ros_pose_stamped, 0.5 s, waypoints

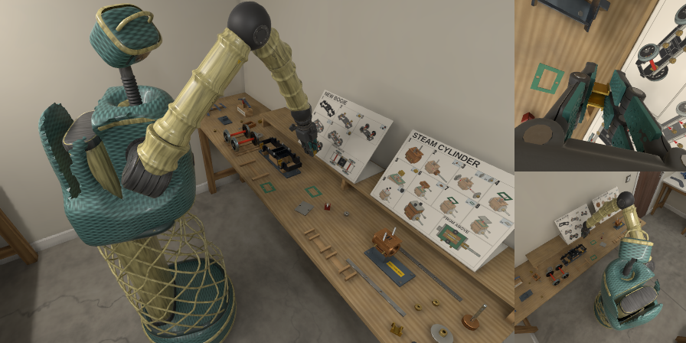R 739 57 173, 31 11 -94, 86 39 33, 20. Base. Camera 266 -975 883, 16 79 -60, 97 -22 -4
pose: {position: {x: 0.7388, y: 0.0571, z: 0.1733}, orientation: {x: 0.537, y: 0.827, z: 0.134, w: 0.102}}
gripper: {position: 0.0202}
base: {forward: 0.0000, left: 0.0000, turn_left: 0.000}

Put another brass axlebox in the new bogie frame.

pose: {position: {x: 0.7069, y: 0.1578, z: 0.1510}, orientation: {x: 0.594, y: 0.804, z: 0.020, w: 0.009}}
gripper: {position: 0.0000}
